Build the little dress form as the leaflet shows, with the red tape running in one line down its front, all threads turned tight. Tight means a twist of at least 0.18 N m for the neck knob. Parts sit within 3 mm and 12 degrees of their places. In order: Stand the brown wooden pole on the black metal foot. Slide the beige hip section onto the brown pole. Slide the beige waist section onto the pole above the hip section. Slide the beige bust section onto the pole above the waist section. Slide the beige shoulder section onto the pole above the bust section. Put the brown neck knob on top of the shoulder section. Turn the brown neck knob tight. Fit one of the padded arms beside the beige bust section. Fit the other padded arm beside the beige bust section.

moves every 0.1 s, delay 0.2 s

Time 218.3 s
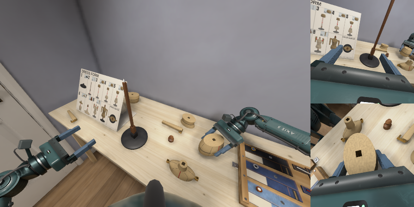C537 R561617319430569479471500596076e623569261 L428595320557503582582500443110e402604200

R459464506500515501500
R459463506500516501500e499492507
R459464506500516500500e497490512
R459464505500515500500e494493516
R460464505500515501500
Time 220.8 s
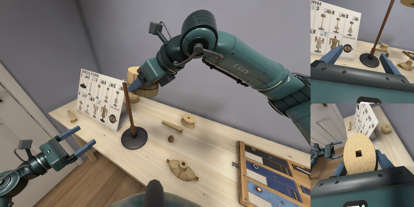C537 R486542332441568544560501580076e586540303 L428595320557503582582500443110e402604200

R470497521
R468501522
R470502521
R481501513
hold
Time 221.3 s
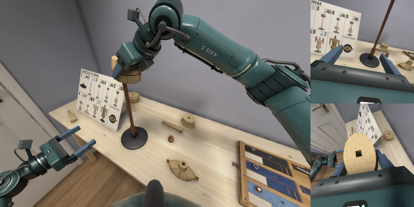C537 R471538343441568543560502580076e571535307 L428595320557503582582500443110e402604200

hold
hold
hold
R500502501
R501504501
R501505501
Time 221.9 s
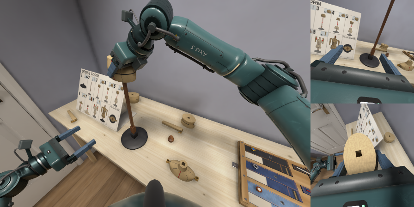C537 R468538345440568543560501580076e566534308 L428595320557503582582500443110e402604200

R500504500501500500500
R500504500
R500505500
R500505500
R500505500
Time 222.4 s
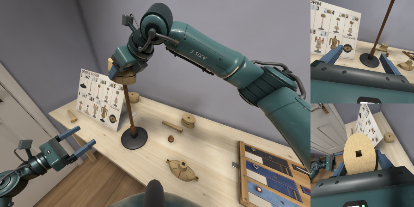C537 R468541346440567544560501580076e567536308 L428595320557503582582500443110e402604200

R501505500
R501505499
R500505499
R499507500
R499509501499500500500
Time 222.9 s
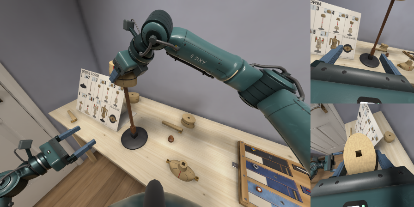C537 R468543346440567544560501580076e568537308 L428595320557503582582500443110e402604200

R500500501
R500500500499500499500
hold
hold
hold
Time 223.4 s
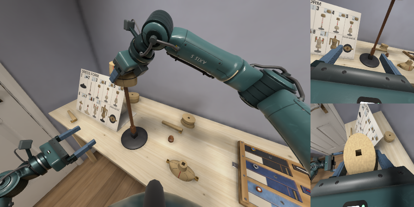C537 R468543346440567544560501580076e568537308 L428595320557503582582500443110e402604200

hold
R501498499
R501497498499500499500
R501497498
hold
hold
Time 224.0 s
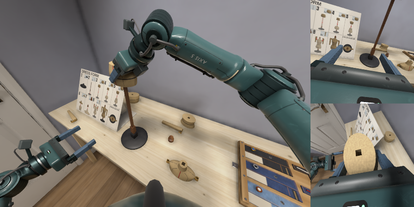C537 R468543345441568544560501580076e568537308 L428595320557503582582500443110e402604200

hold
R500500500
R500502500
R501504500
R501505500
R500505500
R500505500501500501500
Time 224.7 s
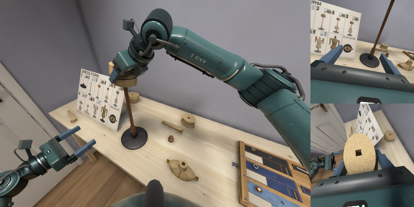C537 R469543345441568543560501580076e568537308 L428595320557503582582500443110e402604200

R500507500
R500506500500500500496
R500503499500500500496
hold
R500500500500500500496
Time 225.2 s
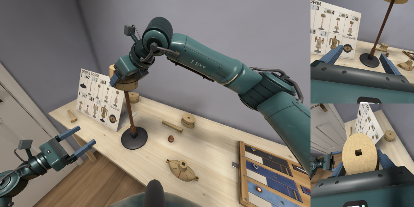C537 R469546345440567544560501580081e569539308 L428595320557503582582500443110e402604200

hold
R500499500500500500496
hold
R500499500500500500506
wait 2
R500519499
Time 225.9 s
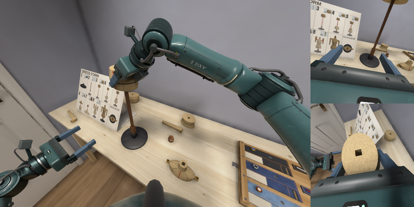C537 R469547345441567544560501580085e569539308 L428595320557503582582500443110e402604200

R500538499500500500506
R501547500
R501546500
R500545499
R500544499
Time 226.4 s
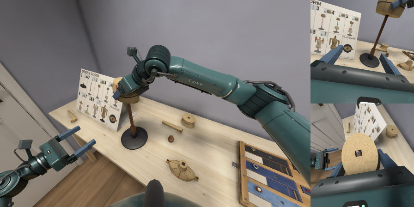C537 R469562345441567544560501580085e571547307 L428595320557503582582500443110e402604200

R500544499500500501500
R500545500
R500546500
R500546499499500500500
R500541499e501519494
